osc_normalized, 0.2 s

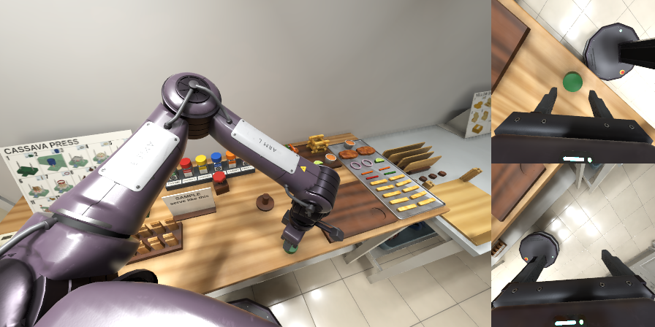R 362 -508 268, 0 0 -100, 0 -100 0, 110. L 380 -44 72, -1 0 -100, -95 32 1, 62. Base. Head 20 44. Camera 132 23 620, 67 25 -70, 34 -94 0

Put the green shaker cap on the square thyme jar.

[0.000, 0.000, 0.000, 0.000, 0.000, 0.000, -1.00, -0.009, -0.048, -0.095, -0.007, -0.002, -0.023, -0.12, 0.000, 0.000, 0.000, 0.000, 0.000]
